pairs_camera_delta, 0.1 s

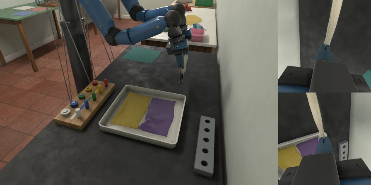R 209 -132 904, 29 84 47, 91 -8 -41, 2. L 265 -232 1047, 29 84 46, -90 8 42, 3. Base. Camera 594, 0 -82 -58

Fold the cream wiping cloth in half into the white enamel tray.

R: position x=-1 y=+3 z=-2 rotation rx=+0.3 ry=+0.1 rz=-0.1 grip=-2 | L: position x=-1 y=+2 z=-3 rotation rx=+0.3 ry=+0.1 rz=-0.1 grip=+3 | base forward=+0 left=-26 turn_left=+0.0
